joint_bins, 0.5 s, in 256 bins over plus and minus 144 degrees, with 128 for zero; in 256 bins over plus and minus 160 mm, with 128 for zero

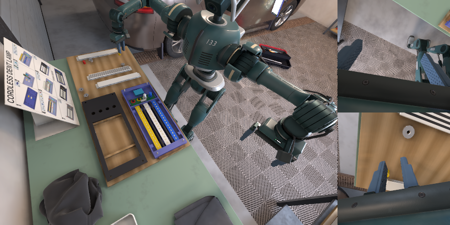R joints 89 105 -92 123 -91 87 -87, 280 -458 922, 0 1 -100, 97 26 0, 26. L joints 131 85 -104 100 99 -116 16, 352 479 1101, 0 0 -100, 0 -100 0, 110. Torso joints 370. Base. Camera 748 365 1564, -47 -34 -82, -71 69 12

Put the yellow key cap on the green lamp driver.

127 132 124 121 127 123 117 60 128 128 128 128 128 128 128 255 128 128 128 128
